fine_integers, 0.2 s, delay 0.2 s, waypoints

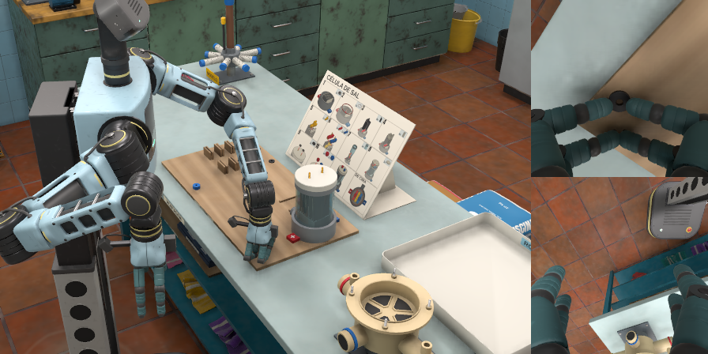R 132 -491 318, 0 0 -100, 0 100 0, 112, tips 19 -66 131, 19 66 131, -19 66 131, -19 -66 131. L 388 -38 4, 0 1 -100, 39 92 1, 11, tips 19 13 108, 19 -14 107, -19 -6 108, -19 6 108. Base. Camera 248 -1570 1248, 8 84 -53, 100 -10 0
13158,-49064,31791,0,-31399,-38,11170,1856,-6590,13114,1857,6574,13120,-1857,6574,13120,-1857,-6575,13119,38788,-3850,446,-6253,-30747,-95,1069,1871,1320,10791,1857,-1369,10744,-1857,-632,10801,-1857,645,10807,0,0,0

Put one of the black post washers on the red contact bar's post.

13191,-49067,31791,1,-31398,-31,11170,1856,-6583,13117,1857,6567,13123,-1857,6567,13123,-1857,-6567,13123,39452,-3511,4755,-6354,-30760,-106,0,1870,1018,10726,1857,-969,10644,-1857,-232,10601,-1857,245,10607,28,-43,-7
